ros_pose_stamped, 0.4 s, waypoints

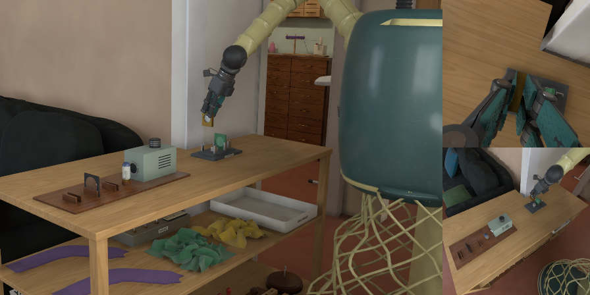R 657 -358 929, 42 -19 -89, -43 -90 -1, 11. Base. Camera 282 1477 1230, 17 -96 -23, -98 -18 3
pose: {position: {x: 0.6572, y: -0.3575, z: 0.9287}, orientation: {x: 0.947, y: -0.213, z: 0.234, w: 0.049}}
gripper: {position: 0.0115}
base: {forward: 0.0000, left: 0.0000, turn_left: 0.000}

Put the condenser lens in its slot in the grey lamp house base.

pose: {position: {x: 0.6090, y: -0.4714, z: 0.8876}, orientation: {x: 0.948, y: -0.213, z: 0.231, w: 0.051}}
gripper: {position: 0.0064}
